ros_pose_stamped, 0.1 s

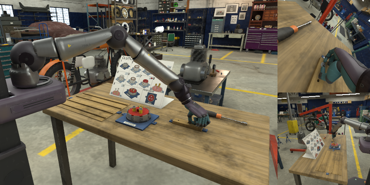R 583 -485 8, 1 -3 -100, 10 -99 3, 8, tips 17 29 106, 18 62 107, 7 44 74, -10 40 66, -21 40 59. Base. Camera -244 -780 489, 73 59 -34, 63 -78 0
pose: {position: {x: 0.5826, y: -0.4852, z: 0.0083}, orientation: {x: 0.999, y: 0.053, z: 0.003, w: 0.013}}
gripper: {position: 0.0084}
thumb: {thumb_x: 0.0174, thumb_y: 0.0292, thumb_z: 0.1057}
index: {index_x: 0.0183, index_y: 0.0615, index_z: 0.1074}
middle: {middle_x: 0.0067, middle_y: 0.0437, middle_z: 0.0740}
ring: {ring_x: -0.0096, ring_y: 0.0403, ring_z: 0.0659}
little: {little_x: -0.0209, little_y: 0.0396, little_z: 0.0592}
base: {forward: 0.0000, left: 0.0000, turn_left: 0.000}

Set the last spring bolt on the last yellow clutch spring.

pose: {position: {x: 0.5823, y: -0.4851, z: 0.0069}, orientation: {x: 0.999, y: 0.052, z: 0.003, w: 0.013}}
gripper: {position: 0.0041}
thumb: {thumb_x: 0.0174, thumb_y: 0.0322, thumb_z: 0.1067}
index: {index_x: 0.0181, index_y: 0.0584, index_z: 0.1085}
middle: {middle_x: 0.0067, middle_y: 0.0437, middle_z: 0.0741}
little: {little_x: -0.0206, little_y: 0.0395, little_z: 0.0592}
base: {forward: 0.0001, left: -0.0001, turn_left: 0.000}
